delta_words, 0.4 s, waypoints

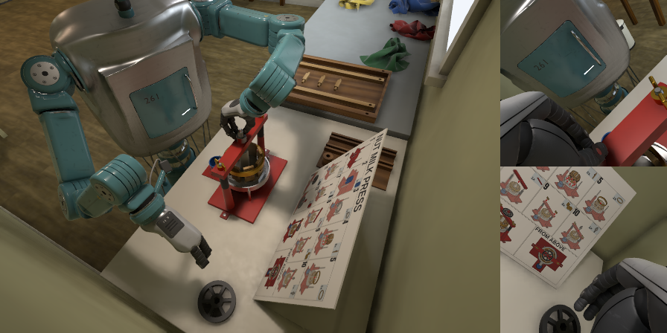R -156 549 216, 0 100 -1, 80 -1 -61, 33, tips 15 23 125, 21 71 125, 4 71 125. L -56 492 508, 0 100 0, 85 0 -53, 0, tips 31 -45 119, 19 -60 124, 4 -60 124. Base. Camera 1482, -5 78 63, 100 6 0

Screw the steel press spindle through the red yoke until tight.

R down 1 near 1 tipaway 0 open 1t500499500m500500500 L near 1 open 1t489488495i501517494m500508497 B500500500
